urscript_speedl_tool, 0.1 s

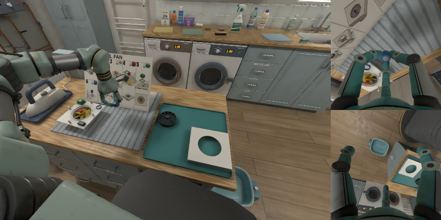R 472 228 98, 0 100 0, -93 0 38, 142, tips 0 -82 147, 71 41 147, -71 41 147. L -261 461 508, 1 100 0, 89 -1 -45, 16, tips 0 16 146, 13 -8 146, -14 -8 147. Base. Head 22 45. Camera 567, 0 71 70, 100 0 0

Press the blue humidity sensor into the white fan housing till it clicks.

speedl(in_tool([0.000, 0.000, 0.000, 0.00, 0.00, 0.00]), a=5) # right
rq_move(0) # right
set_thumb([0.000, 0.000, 0.000]) # right
set_index([0.000, 0.000, 0.000]) # right
set_middle([0.000, 0.000, 0.000]) # right
speedl(in_tool([-0.056, -0.208, -0.019, 0.03, -0.02, -0.11]), a=5) # left
rq_move(252) # left
set_thumb([0.000, 0.000, 0.000]) # left
set_index([0.000, 0.000, 0.000]) # left
set_middle([0.000, 0.000, 0.000]) # left
set_base([0.000, 0.000, 0.00])
set_head([0.00, 0.00])
